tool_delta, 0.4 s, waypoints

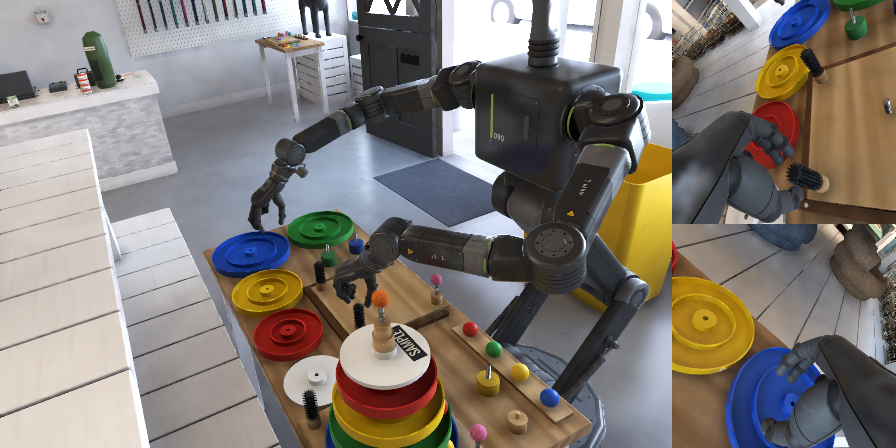R -268 714 1344, 0 100 0, -85 0 -53, 49, tips 15 15 124, 24 79 125, 6 79 125, -10 40 66, -21 39 60. L -23 722 956, 0 100 0, 83 0 -56, 32, tips 15 -23 124, 24 -70 126, 6 -71 125, -10 -41 65, -22 -39 59. Base. Camera 845, -5 48 88, 99 10 0

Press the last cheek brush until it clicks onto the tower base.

R500500500500501499501t500500500i499500500m500500500r500500500l500500500 L499499501500500500485t500493500i500509500m500509500r500501501l500500500 B501500500
